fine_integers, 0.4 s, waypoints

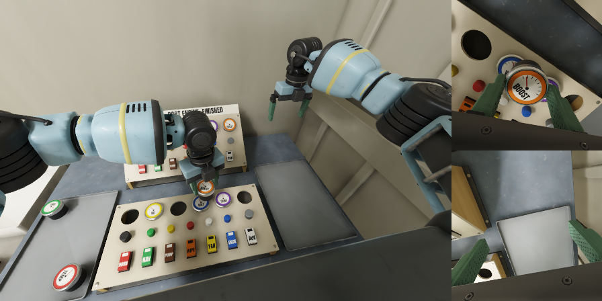R 605 -342 1092, 1 0 -100, -1 -100 0, 110. L 424 -15 993, -1 1 -100, 34 -94 -1, 57. Base. Head -11 44. Camera 117 -16 1429, 71 -14 -69, -20 -98 0
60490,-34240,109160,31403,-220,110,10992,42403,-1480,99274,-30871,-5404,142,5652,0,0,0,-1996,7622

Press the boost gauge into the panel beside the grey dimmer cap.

60477,-34244,109043,31402,-222,87,10992,41017,-13411,98068,-29688,-10154,92,4228,-2,4,1,-1997,7612
